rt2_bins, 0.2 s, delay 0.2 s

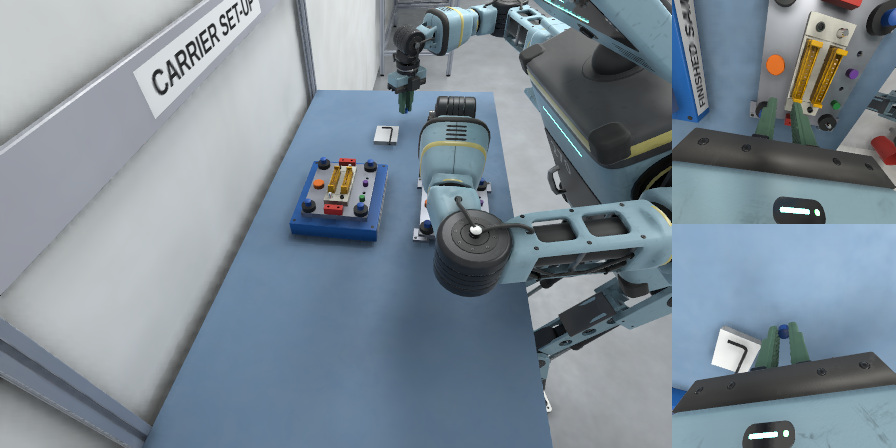R 379 -500 47, 1 0 -100, -87 -49 0, 15. L 360 -31 78, 0 0 -100, -98 21 0, 21. Base. Camera 553 613 670, 6 -70 -71, -100 0 -9

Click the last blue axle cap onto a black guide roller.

0 130 164 136 128 128 128 255 161 143 127 128 128 128 207 128 128 128
